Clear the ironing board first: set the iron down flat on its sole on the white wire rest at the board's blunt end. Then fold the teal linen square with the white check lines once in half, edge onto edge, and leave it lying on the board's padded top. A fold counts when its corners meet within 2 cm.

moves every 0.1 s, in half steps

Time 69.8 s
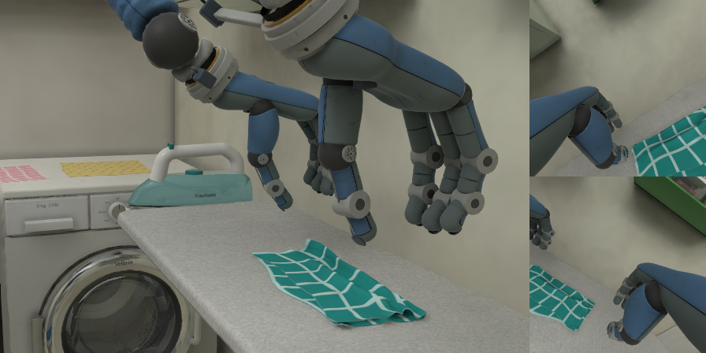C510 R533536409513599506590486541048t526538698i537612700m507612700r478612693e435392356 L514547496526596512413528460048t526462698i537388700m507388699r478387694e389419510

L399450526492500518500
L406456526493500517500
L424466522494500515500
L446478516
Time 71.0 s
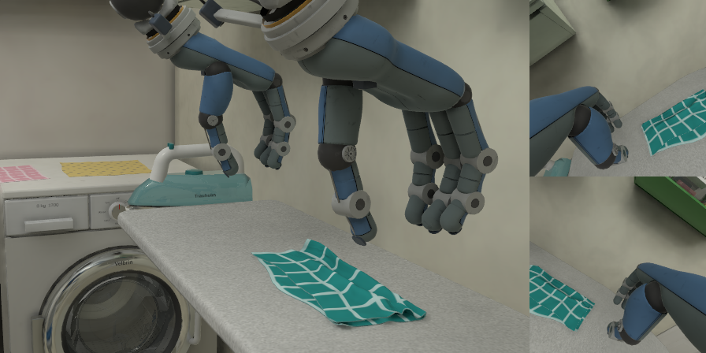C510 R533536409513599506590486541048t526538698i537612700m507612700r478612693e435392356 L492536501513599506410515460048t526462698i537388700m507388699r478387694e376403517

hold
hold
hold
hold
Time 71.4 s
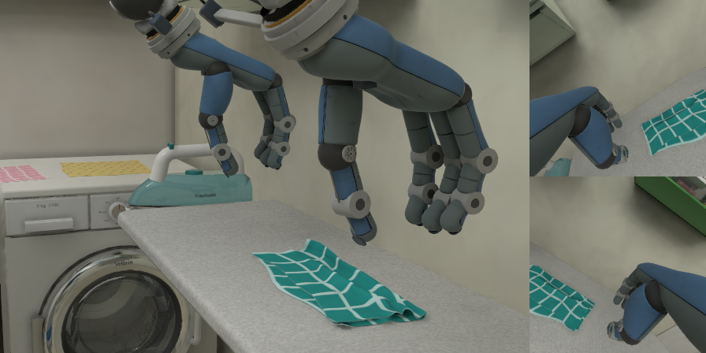C510 R533536409513599506590486541048t526538698i537612700m507612700r478612693e435392356 L492536501513599506410514460048t526462698i537388700m507388699r478387694e376403517

done
